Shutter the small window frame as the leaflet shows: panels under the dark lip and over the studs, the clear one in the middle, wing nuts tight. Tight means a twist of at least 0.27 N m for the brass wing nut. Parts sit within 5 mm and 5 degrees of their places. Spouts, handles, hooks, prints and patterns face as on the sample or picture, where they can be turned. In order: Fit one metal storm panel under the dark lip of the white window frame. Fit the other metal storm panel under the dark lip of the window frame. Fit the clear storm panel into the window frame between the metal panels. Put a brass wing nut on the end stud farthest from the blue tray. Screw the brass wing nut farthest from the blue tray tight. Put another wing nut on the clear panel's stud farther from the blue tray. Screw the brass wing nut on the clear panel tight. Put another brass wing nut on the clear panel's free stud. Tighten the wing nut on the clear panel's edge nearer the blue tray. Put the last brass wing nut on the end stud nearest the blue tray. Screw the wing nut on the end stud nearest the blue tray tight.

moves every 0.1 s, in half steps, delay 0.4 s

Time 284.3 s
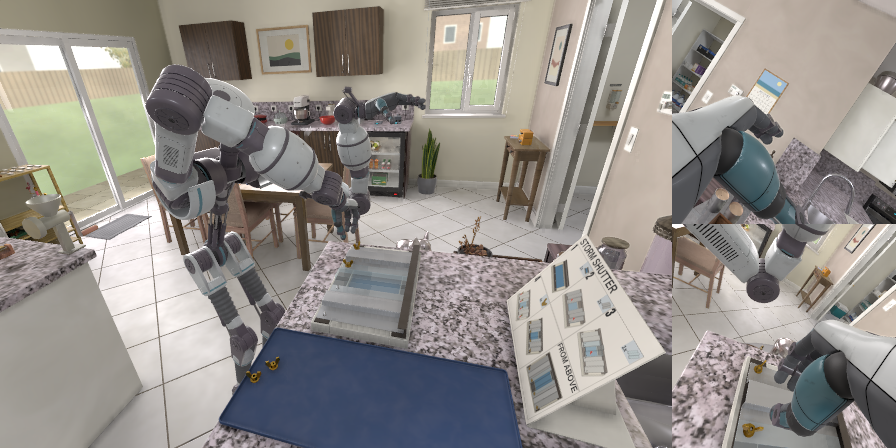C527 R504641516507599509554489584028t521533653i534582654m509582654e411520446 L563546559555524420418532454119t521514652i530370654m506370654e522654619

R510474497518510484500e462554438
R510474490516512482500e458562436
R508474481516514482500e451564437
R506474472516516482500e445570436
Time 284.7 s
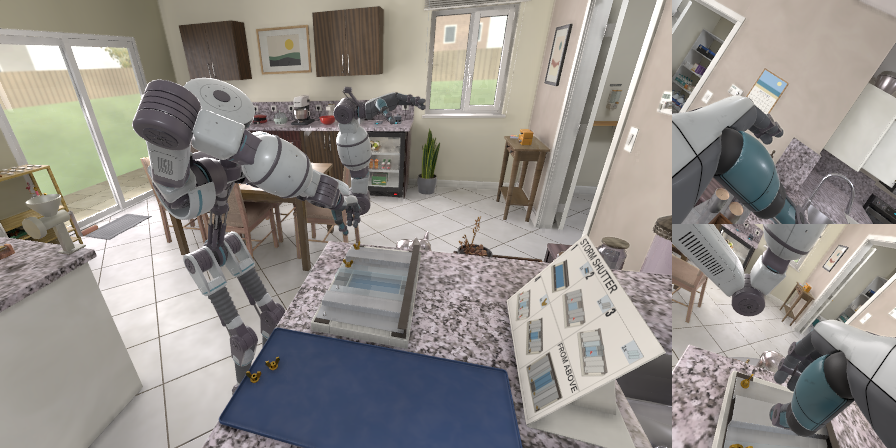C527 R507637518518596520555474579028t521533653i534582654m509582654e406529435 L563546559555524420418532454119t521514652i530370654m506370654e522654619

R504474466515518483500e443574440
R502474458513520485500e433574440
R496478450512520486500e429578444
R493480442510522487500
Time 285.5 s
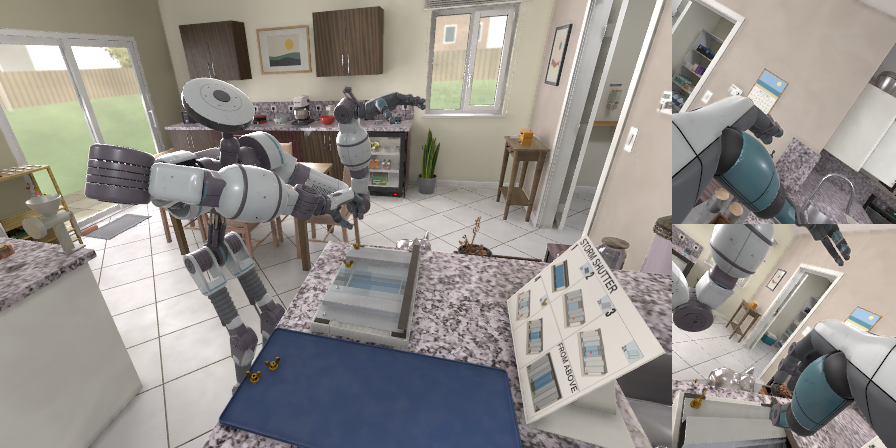C527 R509626505544585529563447557028t521533653i534582654m509582654e383555412 L563546559555524420418532454119t521514652i530370654m506370654e522654619

R465504423502522499500e413564479
R461508424500522500500e415562488
R455514426497520502500e413556492
R450514430495518504500e415552498
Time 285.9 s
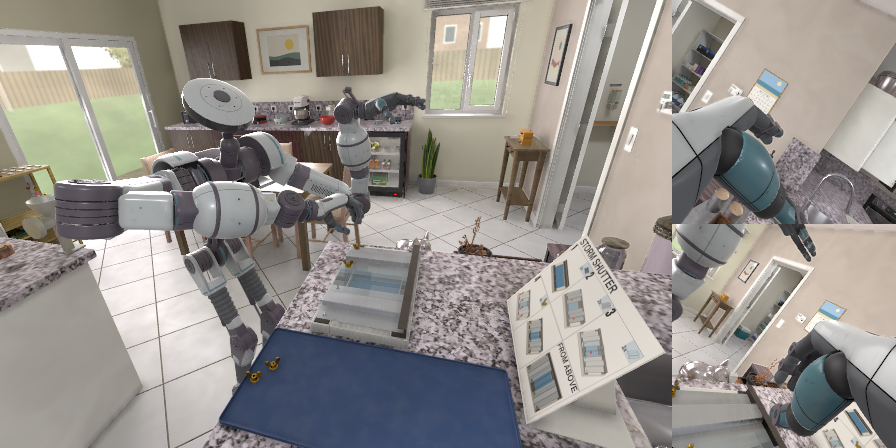C527 R506624490553582523569443545028t521533653i534582654m509582654e366569406 L563546559555524420418532454119t521514652i530370654m506370654e522654619

R448518434496516505500e418546503
R448520439498516507500e424542506
R447516442496514508500e426536509
R447520448495512509500e430530511
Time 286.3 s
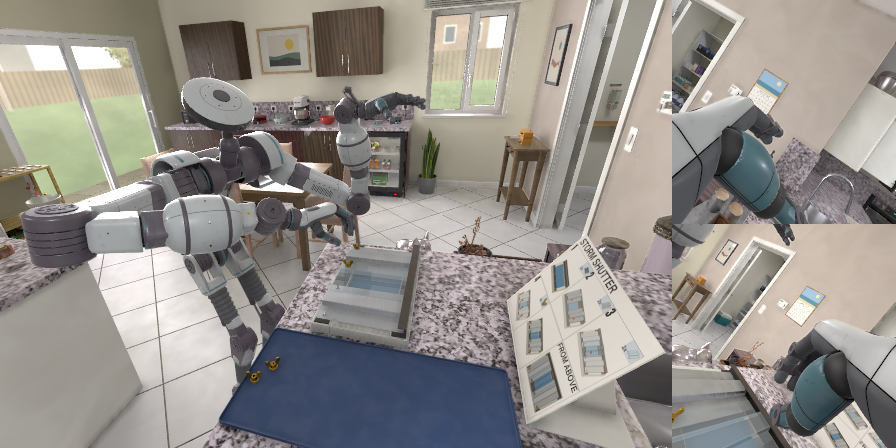C527 R497626474555583514575444535028t521533653i534582654m509582654e348581404 L563546559555524420418532454119t521514652i530370654m506370654e522654619

R447518455496510508500e431524513
R449516461496510508500e441520515
R453518466496508508500e448518515
R459514471496506508500e451512512
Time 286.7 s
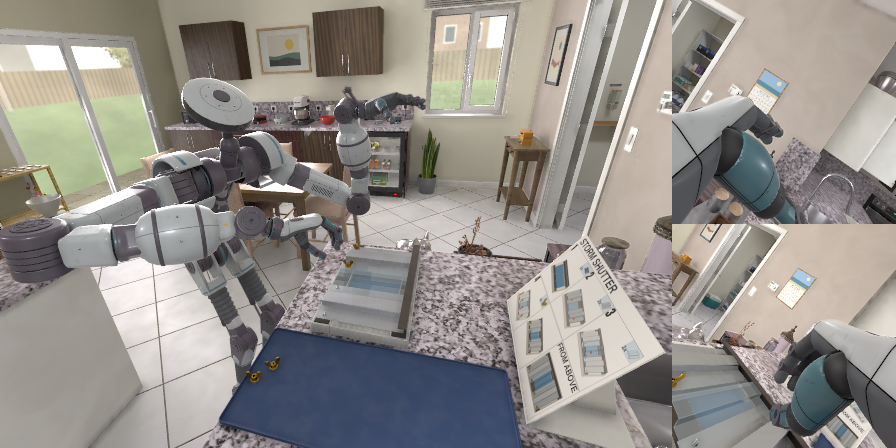C527 R486631462551586507581449528028t521533653i534582654m509582654e332589405 L563546559555524420418532454119t521514652i530370654m506370654e522654619

R464516477496504508500e460510511
R470508481496504505500e466506511
R475508484498504504500e476508511
R481506489498502504500
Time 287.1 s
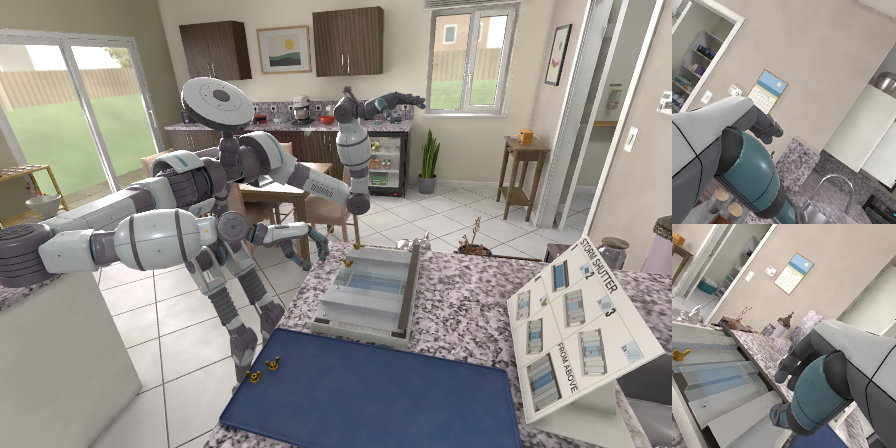C527 R476634455547588502585454525028t521533653i534582654m509582654e321593408 L562546559555524420418532454119t521514652i530370654m506370654e522654619

R489504496
R496502498
hold
hold
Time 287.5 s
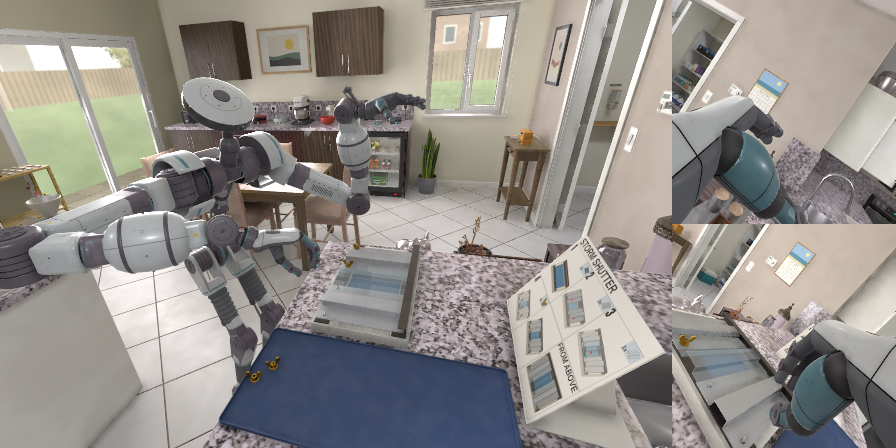C527 R470636451544590499587457524028t521533653i534582654m509582654e315594410 L562546559555524420418532453119t521514652i530370654m506370654e522654619

hold
R498502497500504503500t500501500
R495506491501510504500t500503500i500497500m500497500
R492510483501516507500t501509498m500497499
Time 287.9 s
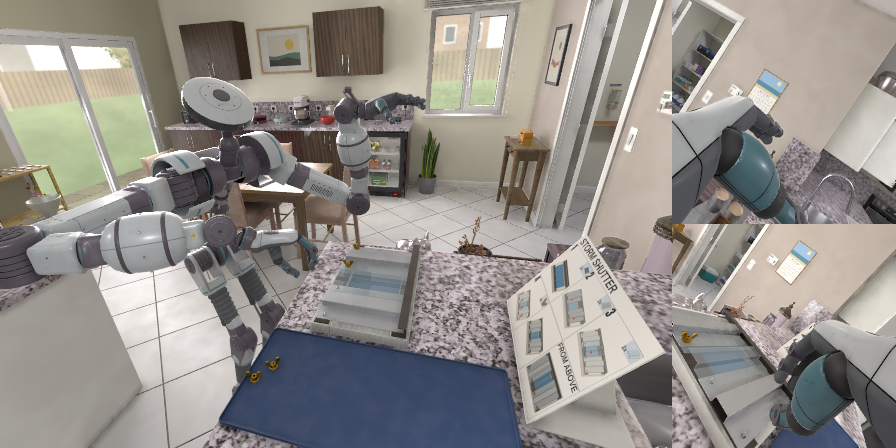C527 R470636451544590499587458524028t521533653i534582654m509582654e315594411 L563546559555524420418532453119t521514652i530370654m506370654e522654619

R489512476500522510500t500501500i500500501m500499500
R485516468501528512500t500502500i500499500m500499500
R485518461503534513500t501511497i499494498m500494498
R484518459502536516500t500499501i500499500m500499501
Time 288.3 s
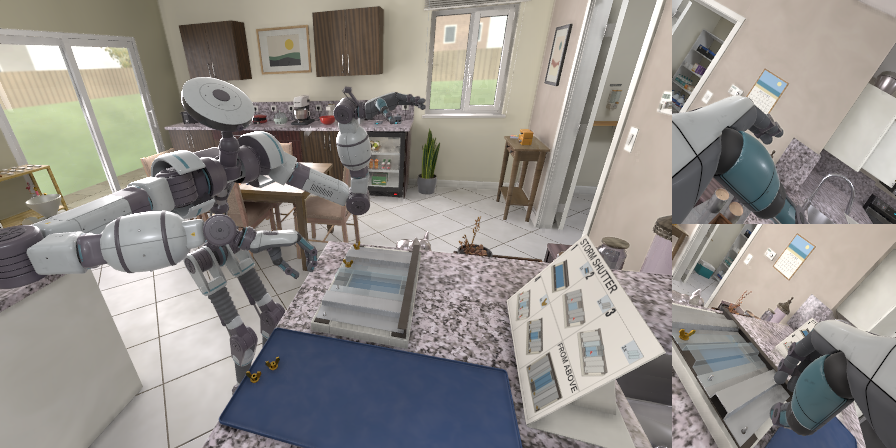C527 R469637449541591497590460518022t521537653i534580654m509580654e314594411 L563546559555524420418532453119t521514652i530370654m506370654e522654619

R484516459502536516500t500496501m500501501
R484518459504536515500
R484520459505536514500
R484520459505534514500t500499500
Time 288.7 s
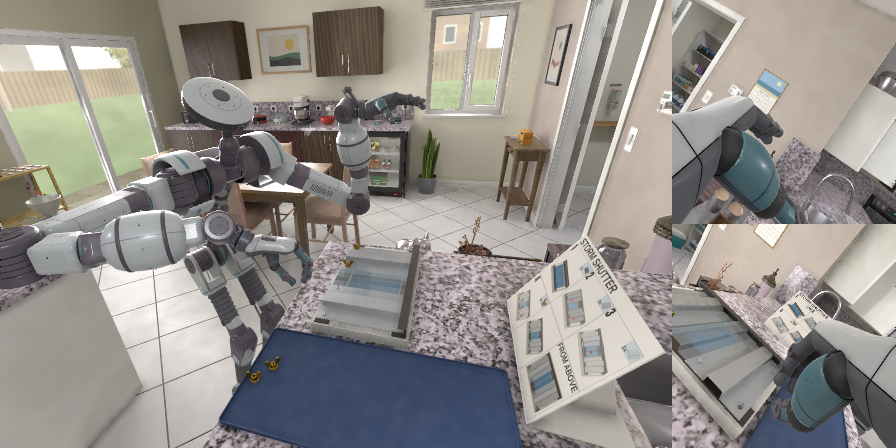C527 R465641441531595491595469497012t522544652i533576654m509577653e314594411 L562546559555524420418532453119t521514652i530370654m506370654e522654619

R484520459507534515500
R484518457507536515500
R484518457508536514500e519492492
R484520457509534511500
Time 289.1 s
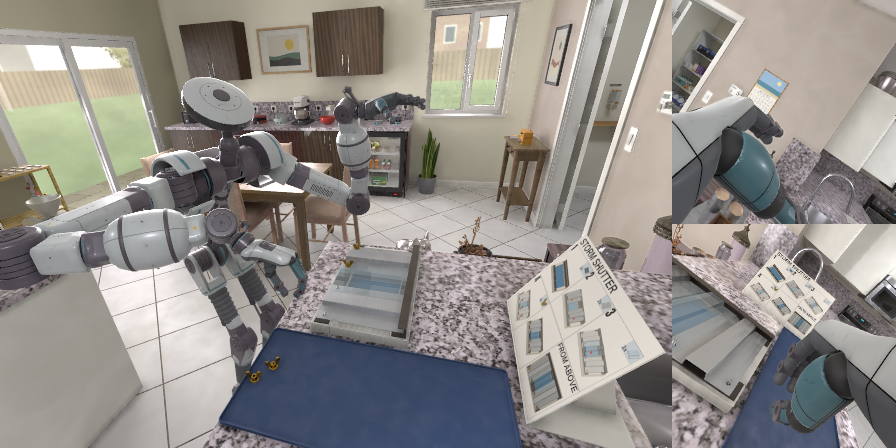C527 R461645433519598488594479473021t521537653i534579655m509579654e316595410 L563546559555524420418532453119t521514652i530370654m506370654e522654619

R482520458509534511500
R482518458510534513500
R482520458511534511500
R482524458510534510500
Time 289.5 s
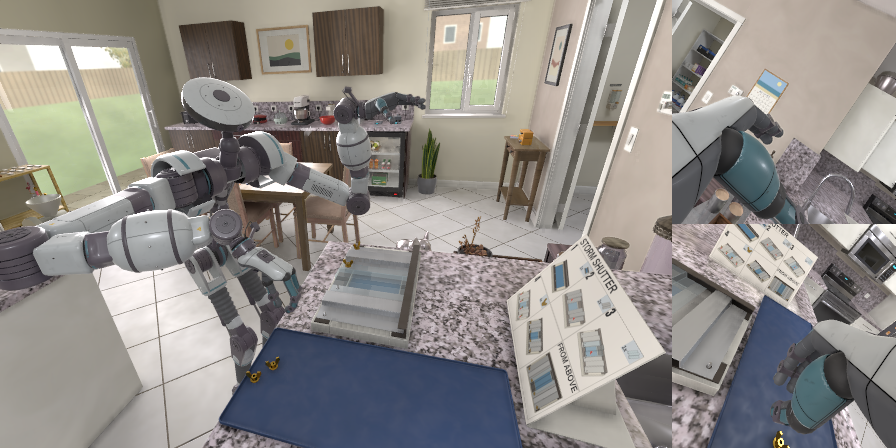C527 R457649424507599492586490449021t521537653i534579655m509579654e320594409 L563547559555524420418532453119t521514652i530370654m506370654e522654619

R484528459509534508500
R485532461511532507500
R485538464512530506500
R485550468509524505500
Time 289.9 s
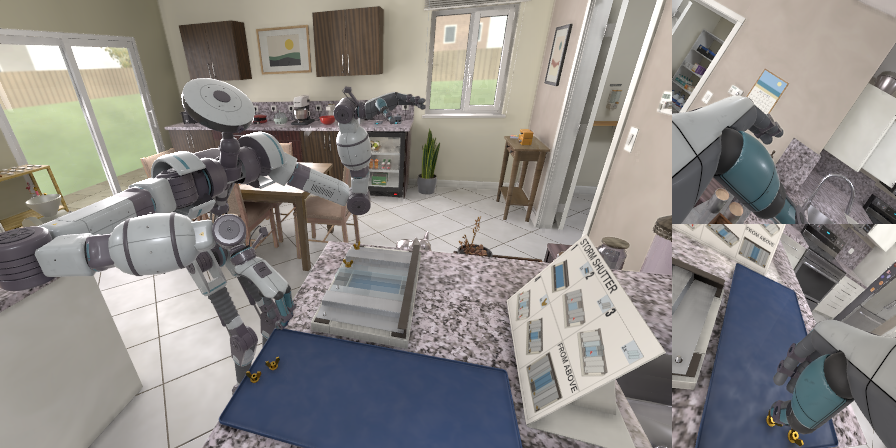C527 R453653416499600499571500430021t521537653i534579655m509579654e322594408 L563546559555524420418532453119t521514652i530370654m506370654e522654619

R489558476506518505500e510502497
R495554486504510502500e509504498
R499536496500504500500
R500520500
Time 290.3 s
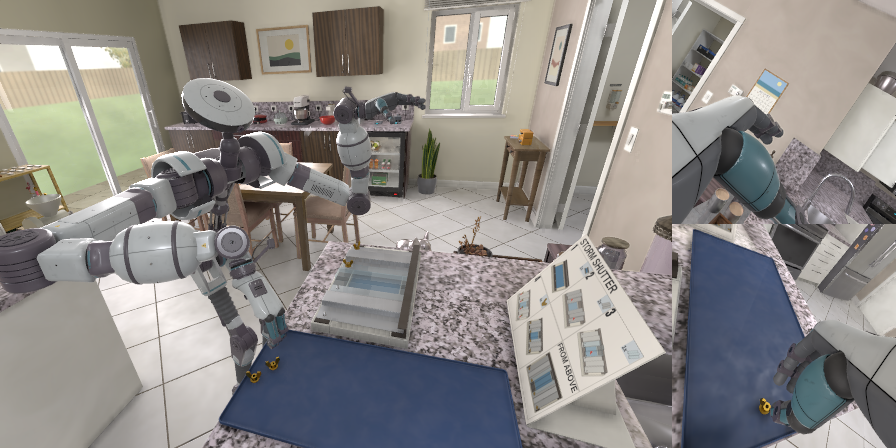C527 R450661409495600508555509417021t521537653i534579655m509579654e324596407 L563546559555524420418532453119t521514652i530370654m506370654e522654619

hold
hold
hold
R502508499500504500500
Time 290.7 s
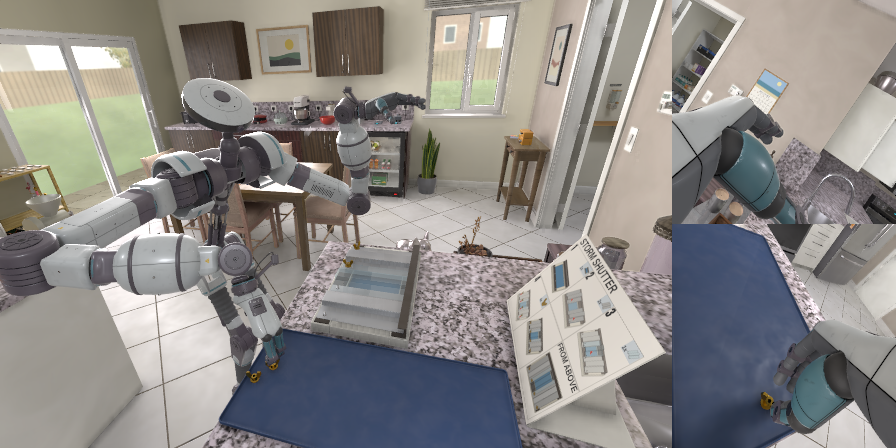C527 R449670407494599509551511415021t521537653i534579655m509579654e325597407 L563546559555524420418532453119t521514652i530370654m506370654e522654619

R500518497500508500500
R500528497500508500500
R502534499500506500500
R502532499500504500500
R500526500
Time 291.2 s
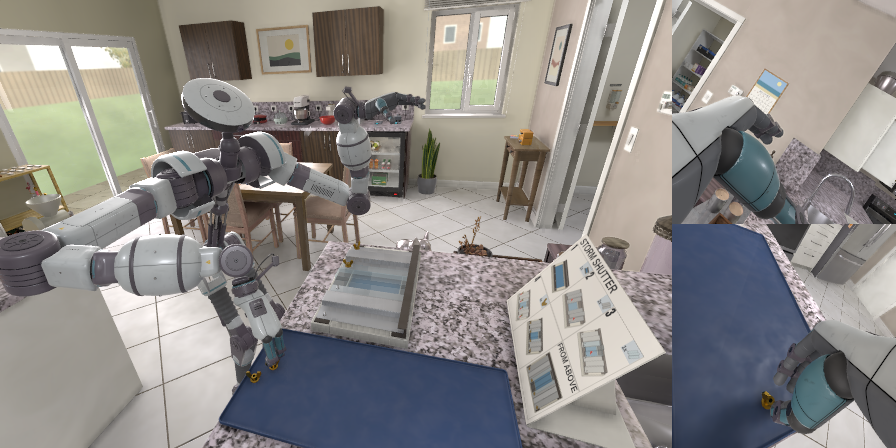C527 R450671407494599509549511413021t521537653i534579655m509579654e326597407 L563546559555524420418532453119t521514652i530370654m506370654e522654619

R498516501
hold
hold
hold
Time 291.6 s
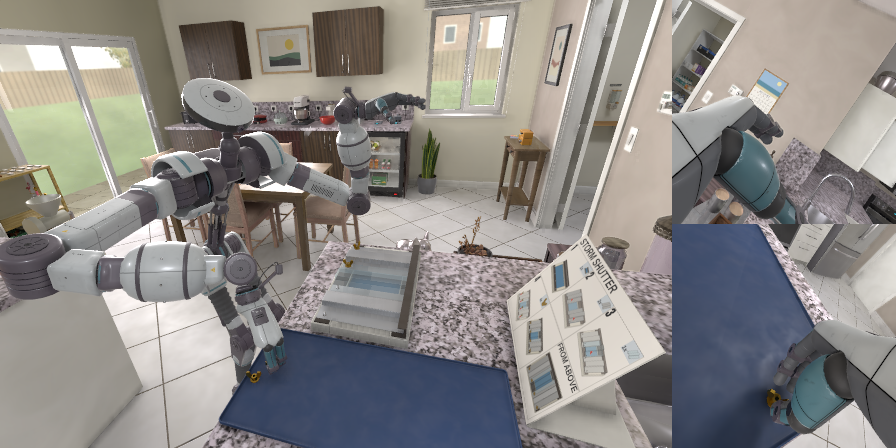C527 R450677407495599510546511412021t521537653i534579655m509579654e327599406 L563546559555524420418532453119t521514652i530370654m506370654e522654619

Rt500503500i500496500m500496500
Rt500505500i500494500m500495500
Ri500494500m500495500
Rt500504500i500494500m500495500
Rt500504500i500494500m500495500
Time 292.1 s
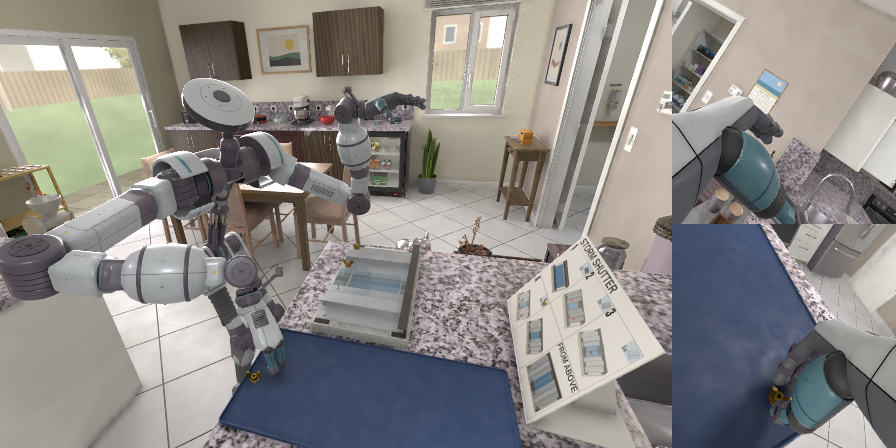C527 R450678407495599510546511412020t521538653i534578655m509578655e327599406 L563546559555524420418532453119t521514652i530370654m506370654e522654619

Rt500504500i500494500m500495500
Rt500504500i500494500m500495500
Rt500504500i500496499m500495500
R502492499t500504500
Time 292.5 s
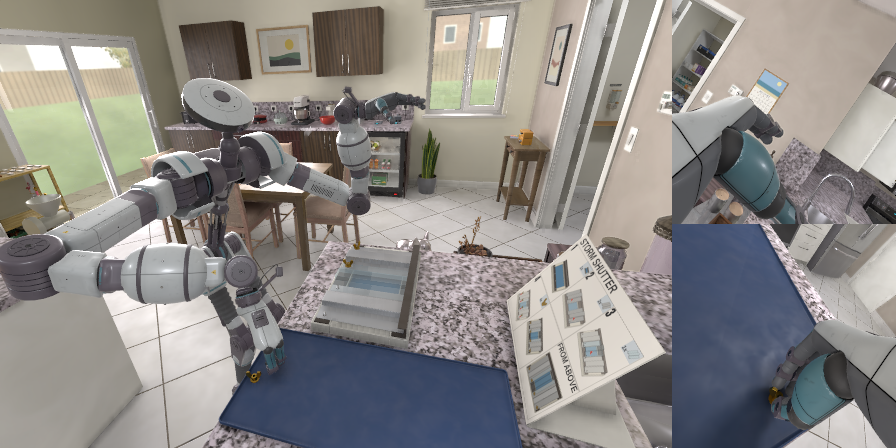C527 R450678407495599510546511412007t522543653i534570655m509571655e327599406 L563546559555524420418532453119t521514652i530370654m506370654e522654619

R502480499t500505500
R500456500t500503499i499497500m500498499
R500434503t500507497i499495499m499496498
R507420512500492500500t501510496i498493498m499494497e496476501
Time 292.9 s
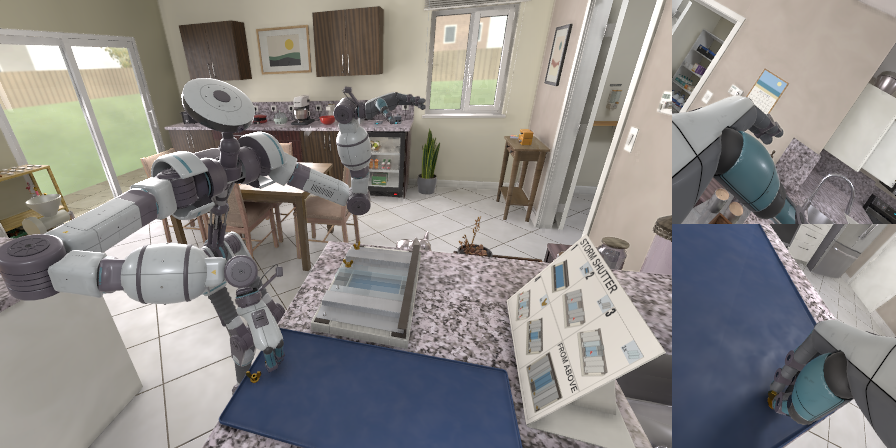C527 R450678407495599510546511412000t522547654i534565655m509566655e327599406 L563546559555524420418532453119t521514652i530370654m506370654e522654619

R519416528500478500500e504474499
R529430544501468502500t501509497i499495498
R533454553503462500500m500496498
R535476554504462502500
